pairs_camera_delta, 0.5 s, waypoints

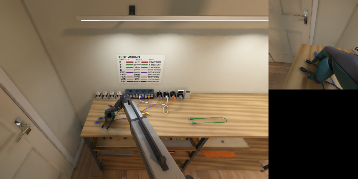R -205 251 951, -14 97 19, -96 -18 22, 11, tips 15 26 122, 15 69 123, 6 37 87, -9 31 78, -18 32 70. Base. Camera 1704, 0 -77 -64

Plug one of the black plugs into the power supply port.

position x=-8 y=+51 z=+7 rotation rx=-0.1 ry=+3.5 rz=+3.4 grip=-1 thumb thumb_x=+0 thumb_y=+0 thumb_z=+0 index index_x=+0 index_y=+0 index_z=+0 middle middle_x=+0 middle_y=+0 middle_z=+0 ring ring_x=+0 ring_y=+0 ring_z=-1 little little_x=+0 little_y=+0 little_z=+1 | base forward=+0 left=+0 turn_left=+0.0
